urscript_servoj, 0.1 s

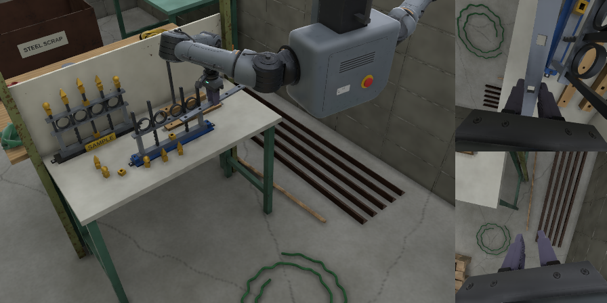R joints 123 70 -114 117 -76 9 -75, 460 -347 375, 22 14 -97, 54 -84 0, 27. L joints 98 41 -118 100 -67 2 74, 487 248 201, 0 0 -100, 96 28 0, 28. Torso joints 469. Base. Camera -948 843 1260, 68 -31 -66, -45 -89 -5
servoj([2.1415, 1.2239, -1.9949, 2.0410, -1.3338, 0.1577, -1.3146]) # right
rq_move(183) # right
servoj([1.7168, 0.7164, -2.0549, 1.7398, -1.1682, 0.0415, 1.2908]) # left
rq_move(179) # left
set_torso([0.469])
set_base([0.000, 0.000, 0.0000])

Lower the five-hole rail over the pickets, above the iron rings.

servoj([2.1408, 1.2217, -1.9951, 2.0398, -1.3331, 0.1569, -1.3137]) # right
servoj([1.8238, 0.7939, -2.0441, 1.7772, -1.2489, 0.1143, 1.2177]) # left
rq_move(255) # left
